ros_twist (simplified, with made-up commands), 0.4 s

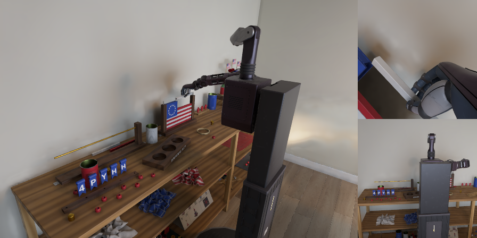R 655 -338 242, 38 0 -93, 91 17 37, 8, tips 13 28 104, 18 49 105, 3 48 105, -10 46 102, -23 46 92. Base. Camera -353 955 701, 59 -72 -37, -77 -64 3

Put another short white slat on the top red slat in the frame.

twist: {linear: {x: -0.002, y: 0.009, z: -0.017}, angular: {x: 0.01, y: -0.06, z: 0.02}}
gripper: {position: 0.000}
thumb: {thumb_x: 0.000, thumb_y: 0.000, thumb_z: 0.000}
index: {index_x: 0.000, index_y: 0.000, index_z: 0.000}
middle: {middle_x: 0.000, middle_y: 0.000, middle_z: 0.000}
ring: {ring_x: 0.000, ring_y: 0.000, ring_z: 0.000}
little: {little_x: 0.000, little_y: 0.000, little_z: 0.000}
cmd_vel: {linear: {x: 0.000, y: 0.000}, angular: {z: 0.000}}
